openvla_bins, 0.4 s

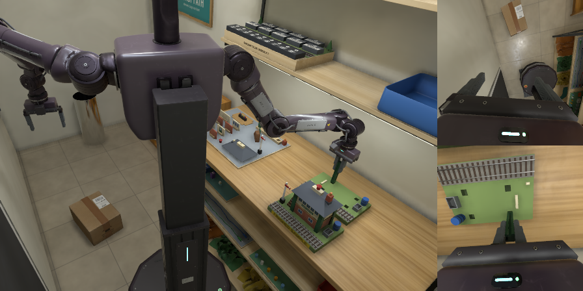R 521 100 1324, -6 81 58, -59 -50 63, 15. L -727 -85 1291, -5 81 59, 95 -14 28, 110. Base. Camera 941, 5 -80 -59

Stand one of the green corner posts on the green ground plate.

128 131 131 129 128 128 0 128 128 128 128 128 128 255 128 128 128
